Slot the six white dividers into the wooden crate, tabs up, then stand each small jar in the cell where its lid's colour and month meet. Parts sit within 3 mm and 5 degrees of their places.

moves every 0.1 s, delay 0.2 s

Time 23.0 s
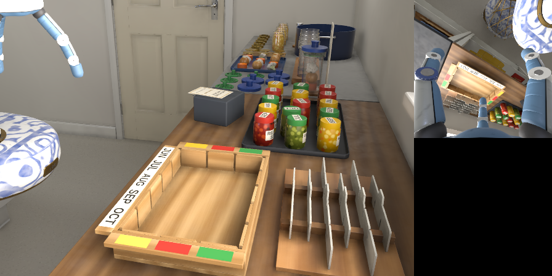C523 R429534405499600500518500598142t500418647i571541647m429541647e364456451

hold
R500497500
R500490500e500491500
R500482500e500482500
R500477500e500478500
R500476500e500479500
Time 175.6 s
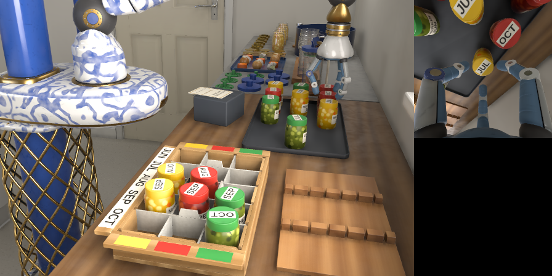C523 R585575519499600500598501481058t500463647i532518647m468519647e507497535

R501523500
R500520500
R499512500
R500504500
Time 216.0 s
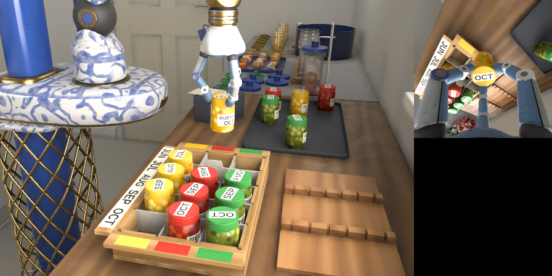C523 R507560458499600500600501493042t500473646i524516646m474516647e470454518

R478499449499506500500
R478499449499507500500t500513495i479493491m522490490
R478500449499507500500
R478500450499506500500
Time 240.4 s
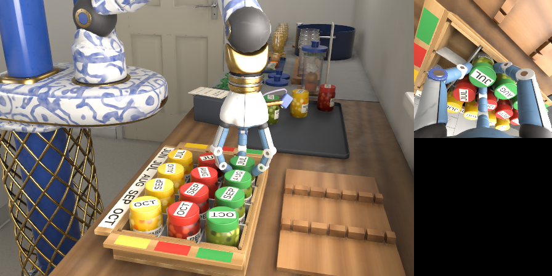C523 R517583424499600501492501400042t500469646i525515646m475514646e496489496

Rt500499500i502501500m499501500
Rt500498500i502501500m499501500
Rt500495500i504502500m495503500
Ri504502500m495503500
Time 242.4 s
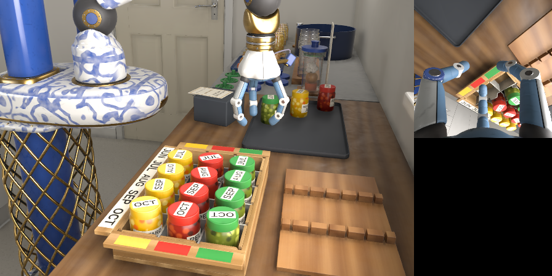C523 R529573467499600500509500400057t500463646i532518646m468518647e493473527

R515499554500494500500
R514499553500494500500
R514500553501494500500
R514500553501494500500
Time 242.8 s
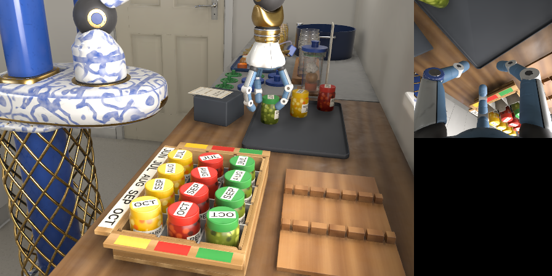C523 R536573491499600500518500402057t500463646i532518646m468518647e489470542

R515500554500494500500
R515500552500494500500e494505526
R513501549501494500500
R510503538501495500500
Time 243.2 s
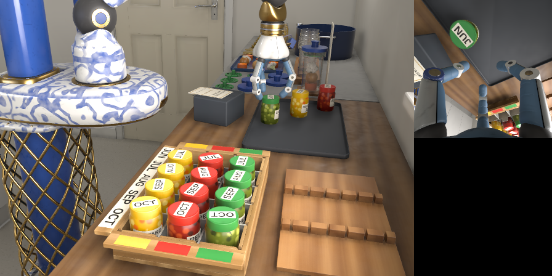C523 R543573514499600499527500404057t500463646i532518646m468518647e485469553

R506504524
R503502511500499500500
hold
R500500500
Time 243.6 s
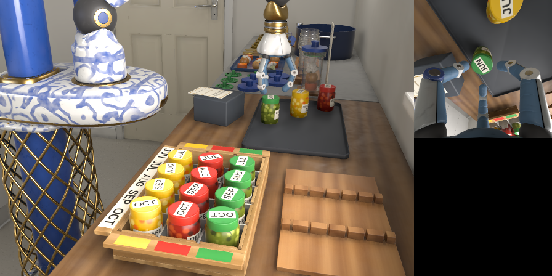C523 R546575529499600500533500405057t500463646i532518646m468518647e483471561

hold
hold
hold
R500509500
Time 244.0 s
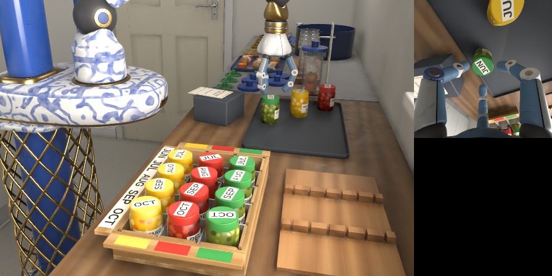C523 R547575529499600499533500406057t500463646i532518646m468518647e483472561

R500519500
R500523500
R499520500
R499512500
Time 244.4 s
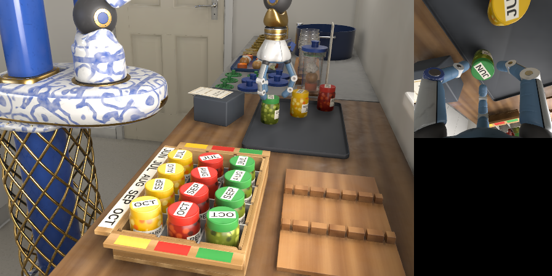C523 R547580529499600500533500406057t500463646i532518646m468518647e485473561

hold
hold
hold
Rt500505500i496498500m505498500
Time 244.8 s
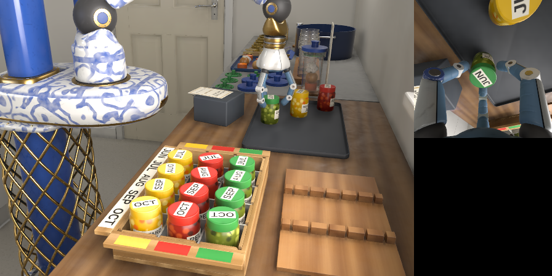C523 R546584529499600500533500406057t500463646i532518646m468518647e487476561

hold
Rt500505500i496498500m505497500
Rt500504500i496498500m504497500
Rt500505500i496498500m504497500
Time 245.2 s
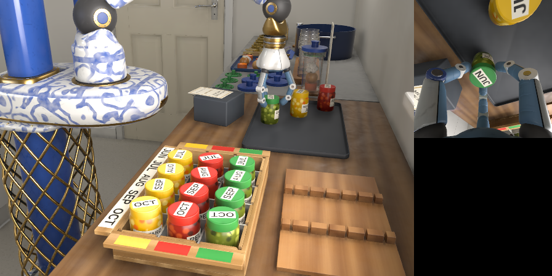C523 R546584529499600500533500406049t500468646i529517646m472517647e487476561

Rt500499500i496498500m500499500
Rt500505498i494496498m508495497
R500500499t500512495i486491494m516491493
Rt500518494i480488491m522488490
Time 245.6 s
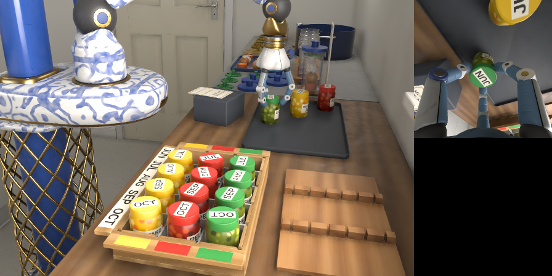C523 R546584529499600500533500406046t500469647i526516647m474515647e487476561

Rt500517494i481489491
R500494500
R500484500m519488490
R500472500e489489501
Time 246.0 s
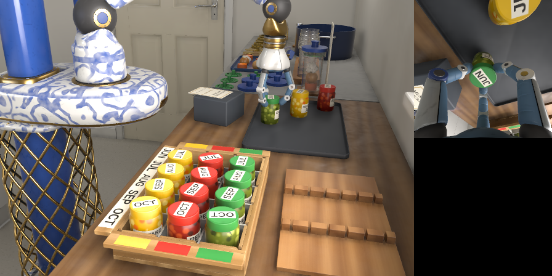C523 R546584529499600500533500406042t500471646i525515646m476515646e487476561

R499461500e485485500
R498459494e485483496
R496464486500501500500e489485492
R494474474500503500500e494488487
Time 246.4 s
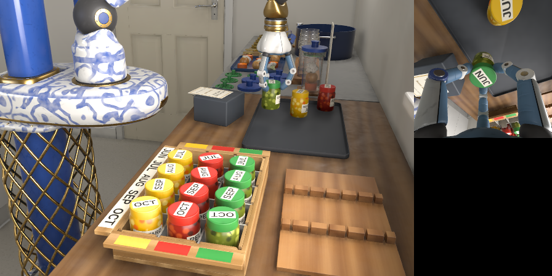C523 R546571529499600500533500406042t500470646i525515646m476515646e482471561

R490483461500504500500e499491483
R487490453500504500500
R486495450500504501500
R486499449500504501500
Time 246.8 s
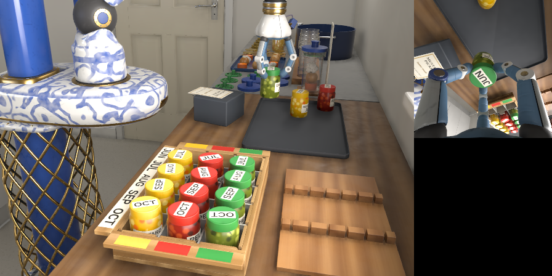C523 R543561515500600500529500404042t500470646i525515646m476515646e479465556

R486500448500504500500
R486499449500504500500m518487491
R486499449499504500500e511505478
R487499449499504500500
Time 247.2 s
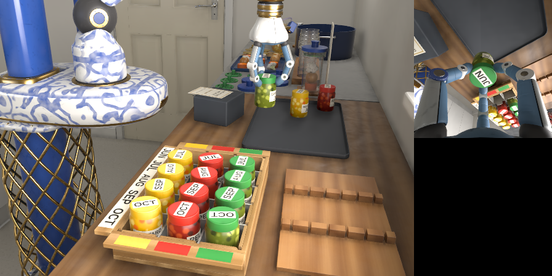C523 R536560493499600501523501403042t500470646i525515646m476515646e482464545

R486500449499504500500
R486499448499504500500
R486499448500504500500
R487500449500504500500
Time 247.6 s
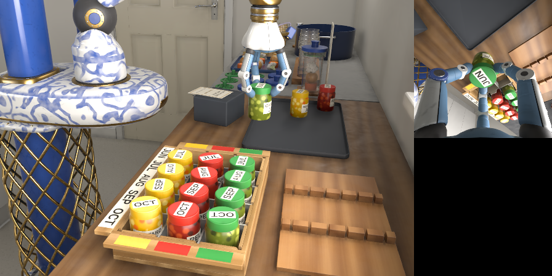C523 R530560470499600500517500401042t500470646i525515646m476514646e486466534

R486501449499505500500e509514469
R487503455499504500500e508514472
R490506464499503500500e506513475
R493511476
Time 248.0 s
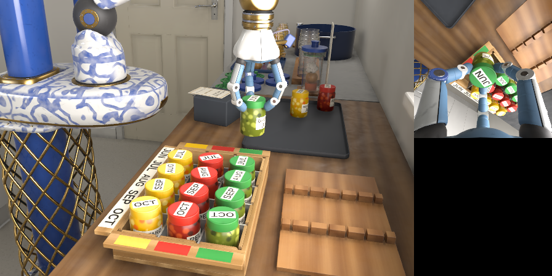C523 R524561448498600501510501401042t500470646i525515646m476514646e490471519

R497515490499501500500
R500513499
hold
R500500500
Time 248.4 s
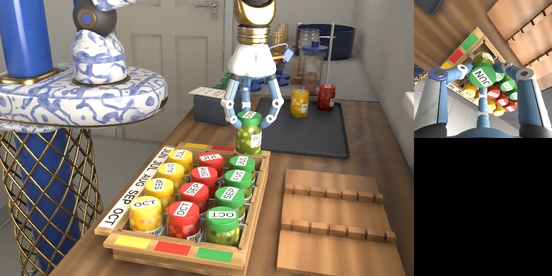C523 R521567440498600500508500400042t500470646i525515646m476514646e492476511

hold
hold
hold
hold
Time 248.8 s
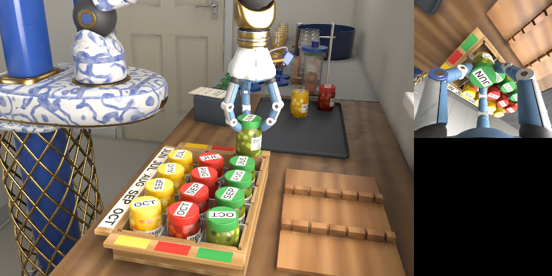C523 R521567440498600500508500400042t500470646i525515646m476514646e493476511

R499500501
hold
Ri481488491
R500499500
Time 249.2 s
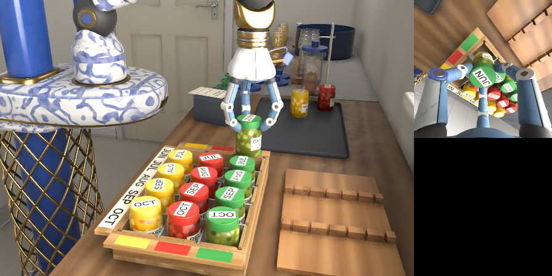C523 R521568440498600500508500400042t500470646i525515646m476514646e493476511

hold
R500500500
R500508500501500500500
R499516499
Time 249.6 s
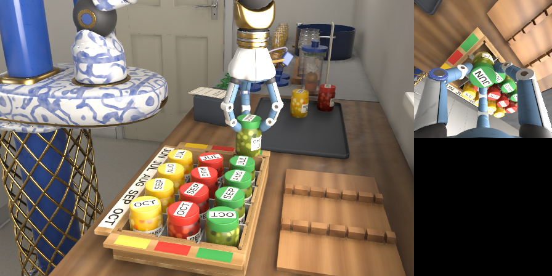C523 R521568440498600500508500400042t500470646i525515646m476514646e493476511

R499521499
R499522500
R500522500
R500519499
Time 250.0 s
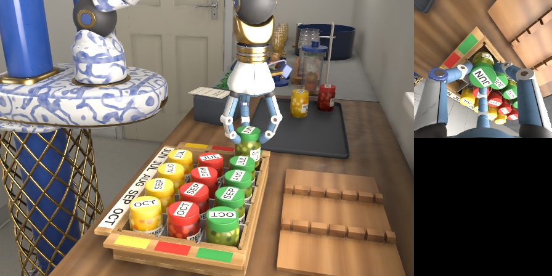C523 R521575440498600501508501400042t500470646i525515646m476514646e494479509

R500514500
R500508501
hold
hold
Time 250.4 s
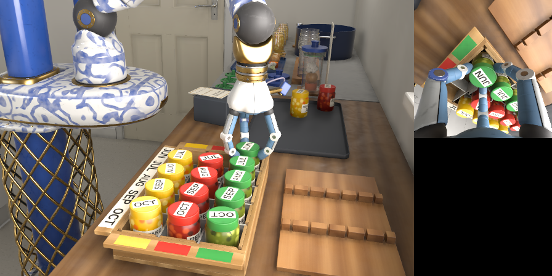C523 R521583440498600501508501400042t500470646i525515646m476514646e496483507

hold
R500500500t500508497i490493496m509493496
Rt500499500i499500500m501500500
Ri501500500m499500500
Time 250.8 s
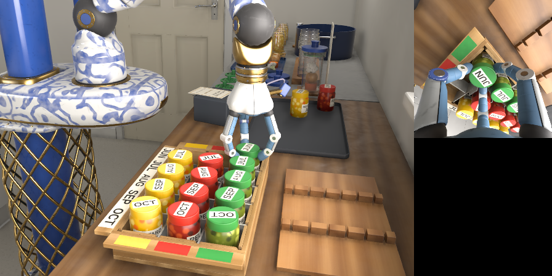C523 R521583440499600501508501400042t500470646i525515646m476514646e496483507

Rt500499500i502501500m499501500
Rt500499500i502501500m499501500
Rt500498500i502501500m498501500
Rt500495500i504502500m495503500
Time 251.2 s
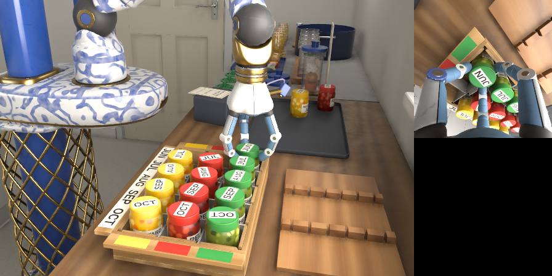C523 R521583440499600501508501400047t500468646i527516646m473515647e496483507

Rt500496500i504502500
hold
hold
R499494500
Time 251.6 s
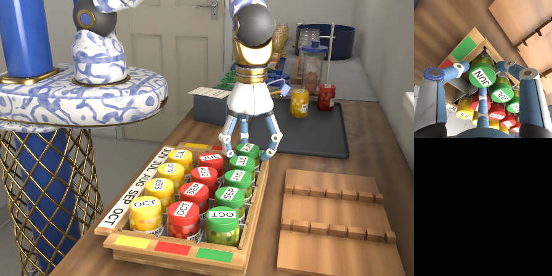C523 R521583440499600501508501400056t500463646i531518646m469518647e496483507

R500483500
R503477505500498500500e497491509
R508478514501494500500
R515483526501489499500
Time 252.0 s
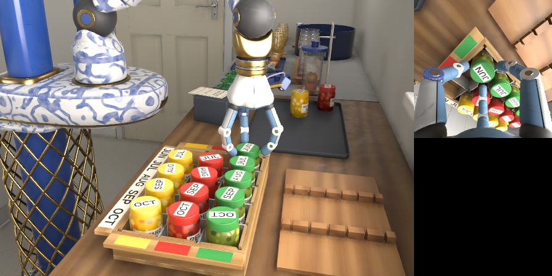C523 R521579440499600501508501400057t500463646i532518646m468518647e496481508

R522490536500484499500
R526494544500482499500
R528498546500482499500
R528500545500482499500e500496525
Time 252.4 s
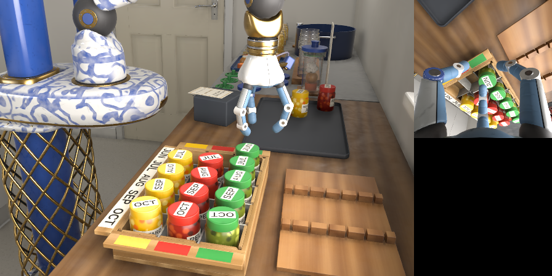C523 R529572452500600501527501404058t500463646i532518646m468518647e494476516

R527500546500481499500e500498524
R527500546501481498500e499498521
R528499546501482498500
R528499546500482498500
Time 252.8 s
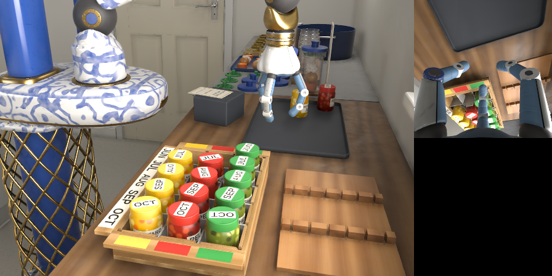C523 R541572473501600501553500415058t500463646i532518646m468518647e493473527

R527500545499482498500
R527500545500482498500
R528500546500481499500
R528500546499481499500
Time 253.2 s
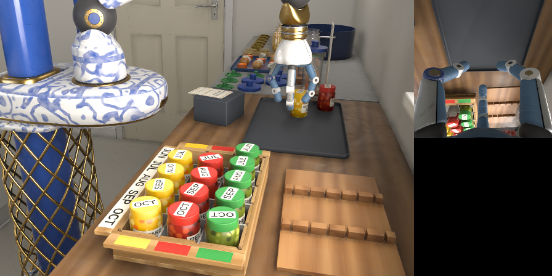C523 R554572493504600501574498433058t500463646i532518646m468518647e493473535

R528500546500482498500e504510517
R527499545500482498500
R527499545499482498500
R527500545499482497500
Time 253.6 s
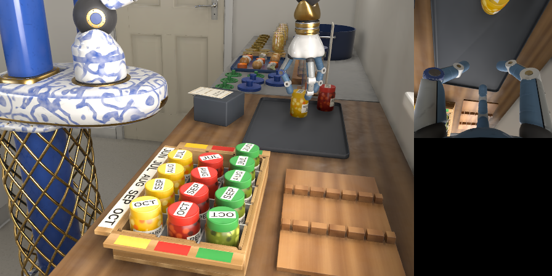C523 R567572513505600501590496457058t500463646i532518646m468518647e495477542

R528500546500482497500
R527500545499482498500
R527500544499482498500
R527500545499482498500
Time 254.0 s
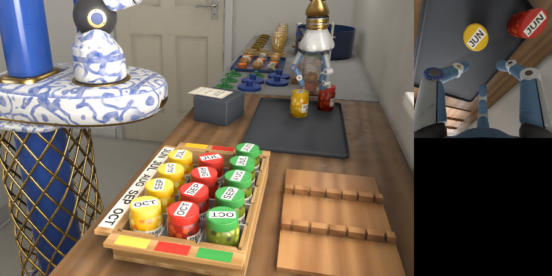C523 R579572533507600501598493483058t500463646i532518646m468518647e498483548

R527500544499482497500
R523502537500485498500
R516503525500490498500
R510503514500494499500
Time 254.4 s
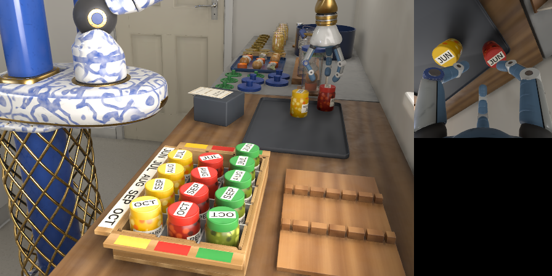C523 R591572552510600501599490510058t500463646i532518646m468518647e503496551

hold
hold
hold
hold
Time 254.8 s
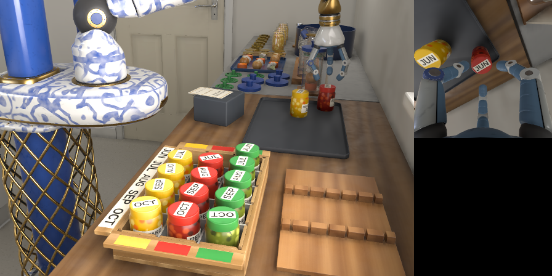C523 R594573557510600501598490518058t500463646i532518646m468518647e507506550

R500507500
R501514500
R501517500
R500518499
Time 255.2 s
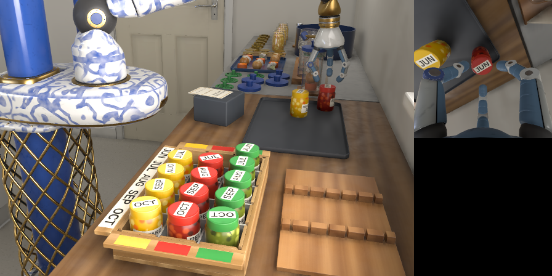C523 R594575557510599502598490518058t500463646i532518646m468518647e507506550

R500517500
R500514500
R500508500
hold
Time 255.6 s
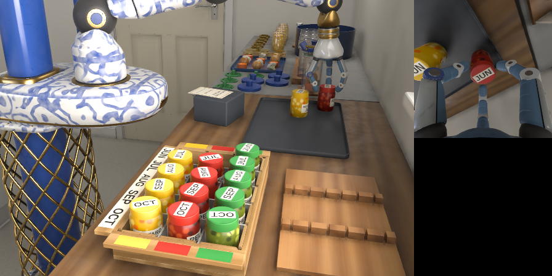C523 R595583557510599502598490518058t500463646i532518646m468518647e508509550

hold
hold
Rt500505500i496498500m504498500
hold
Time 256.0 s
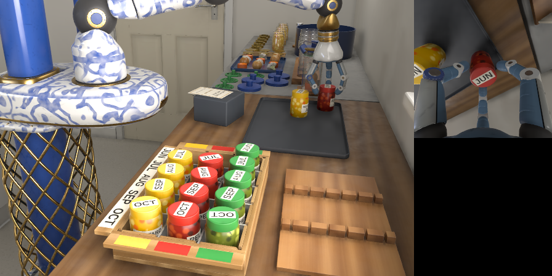C523 R595584557510599502598490518058t500463646i532518646m468518647e508510550

Rt500505500i496498500m504498500
Rt500505500i496498500m504498500
Rt500505500i496498500m504498500
Rt500499500i499499500m504498500
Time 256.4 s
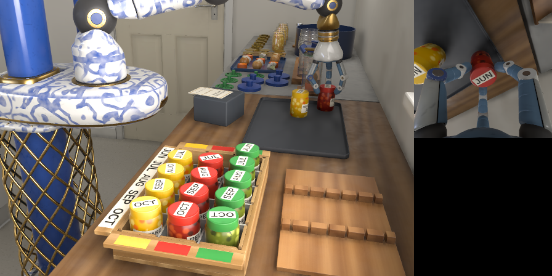C523 R595584557510599502598490518048t500468646i528516646m472516647e508510550

Rt500503499i496497499m504497499
Rt500510496i488492495m512493495
Rt500517494i480489491m519489491
Rt500517494i479488491m520488491
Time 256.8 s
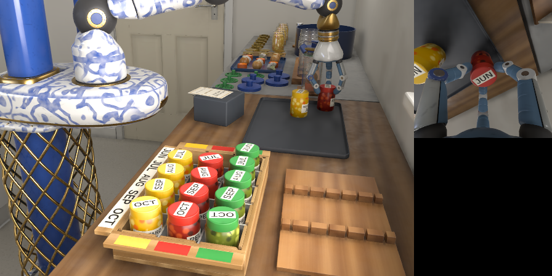C523 R595584557510599502598490518045t500469647i527515647m474515647e508510550

R500494499
R500483499
R499469499i481488491
R498457499
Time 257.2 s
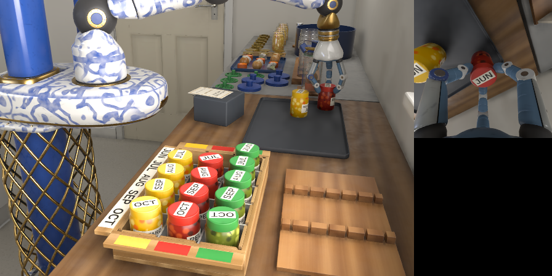C523 R595583557510599502598490518042t500471646i525515646m475514646e508509550

R494456493e491475501
R488464483
R480474474
R472484464500500500500
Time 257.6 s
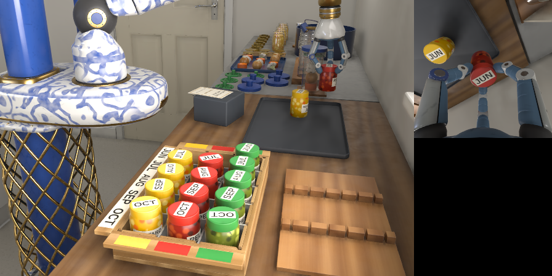C523 R593566555510599502598489518042t500471646i526515646m475514646e506501550

R467492458
R465497456
R465499456
R466500456
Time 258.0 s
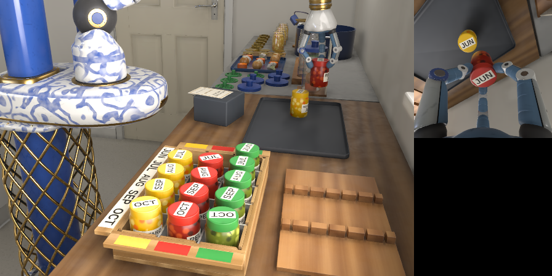C523 R580560539511599502598489518042t500471646i526515646m475514646e496481549

R466500455e484479487
R466499456
R466499456
R466499455
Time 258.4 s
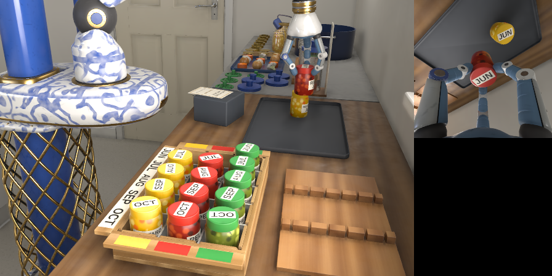C523 R565560520511599502598489518042t500471646i526515646m475514646e487468543

R467499455
R467499456
R466499456
R466499456e490492484
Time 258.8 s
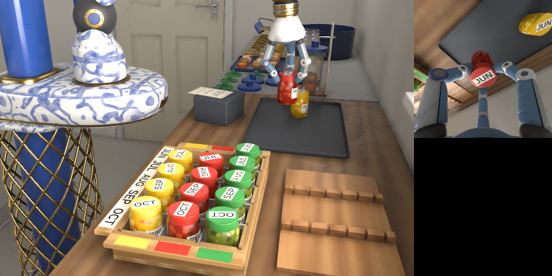C523 R550560500511599502598489518042t500471646i526515646m475514646e480461535

R467499456
R467499456
R466499456
R466499456
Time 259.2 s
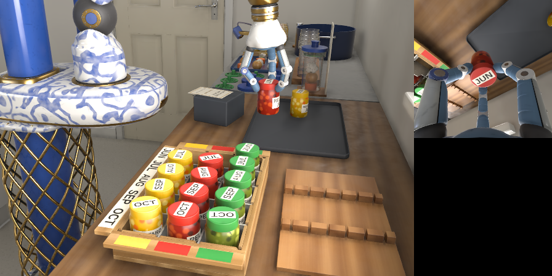C523 R535560481511599503598489518042t500471646i526515646m475514646e475457526

R467500456
R467500456
R467500457e498503481
R468500458
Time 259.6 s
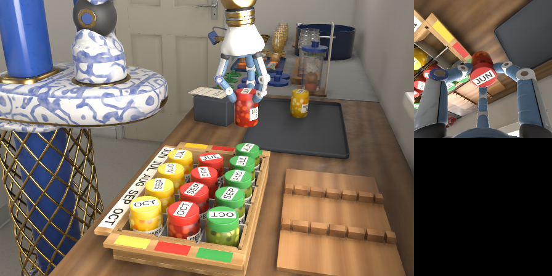C523 R520560461511599503598489518042t500471646i526515646m475514646e472456517

R474502465
R482504477
R491504488
R497502496
